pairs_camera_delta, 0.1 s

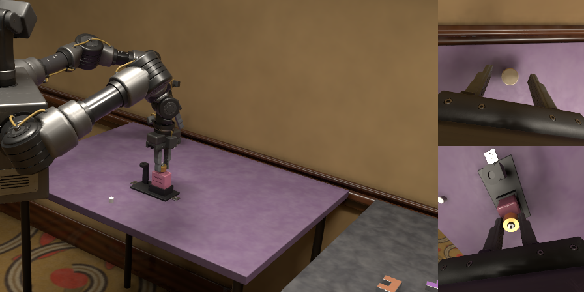R -185 66 2033, -8 93 36, 66 -22 72, 27. L -175 -92 2470, 27 74 62, 67 32 -67, 66. Base. Camera 908, 9 -93 -36

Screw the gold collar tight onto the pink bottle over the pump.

R: position x=+1 y=+0 z=+0 rotation rx=-2.6 ry=+28.3 rz=+11.0 grip=-8 | L: position x=+0 y=+0 z=+0 | base forward=+0 left=+0 turn_left=+0.0
